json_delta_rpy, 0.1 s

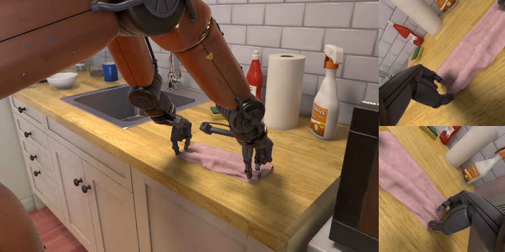R 651 10 21, 1 1 -100, 95 30 1, 17, tips 13 19 104, 13 60 105, 5 36 62, -8 34 56. L 576 204 24, 0 0 -100, -95 -32 0, 13, tips 13 -21 104, 13 -58 105, 5 -37 62, -9 -34 56. Camera 179 -418 385, 52 77 -37, 82 -57 -2

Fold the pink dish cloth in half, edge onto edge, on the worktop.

{"right": {"position": {"x": -2.5, "y": -3.8, "z": 11.1}, "grip": 0.20}, "left": {"position": {"x": -3.8, "y": 2.9, "z": 11.0}}}
